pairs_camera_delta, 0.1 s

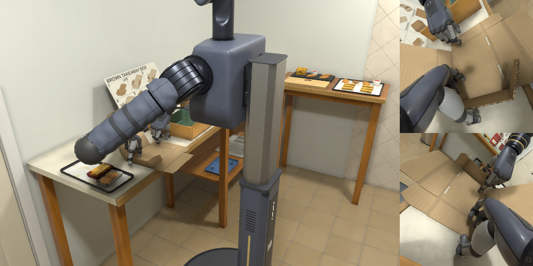R -179 46 1604, -2 93 37, -48 31 -82, 24, tips 17 20 106, 16 74 108, 6 43 74, -10 41 66, -22 39 59. L -278 109 1436, -3 95 30, -25 28 -93, 56, tips 15 2 124, 15 -95 126, 6 -44 74, -10 -40 66, -21 -39 59. Base. Camera 1591, -2 -90 -43

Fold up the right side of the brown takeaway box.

R: position x=-1 y=+8 z=+5 rotation rx=-0.1 ry=+0.1 rz=-0.1 grip=+1 thumb thumb_x=+0 thumb_y=+0 thumb_z=+0 index index_x=+0 index_y=+0 index_z=+0 middle middle_x=+0 middle_y=-1 middle_z=+0 ring ring_x=+0 ring_y=+0 ring_z=+0 little little_x=+0 little_y=+0 little_z=+0 | L: position x=+0 y=+6 z=+2 rotation rx=-1.5 ry=-0.1 rz=+0.1 grip=+2 thumb thumb_x=+0 thumb_y=+0 thumb_z=+0 index index_x=+1 index_y=-5 index_z=-1 middle middle_x=+0 middle_y=+0 middle_z=+0 ring ring_x=+0 ring_y=+0 ring_z=-1 little little_x=+1 little_y=+0 little_z=+0 | base forward=+0 left=+0 turn_left=+0.0
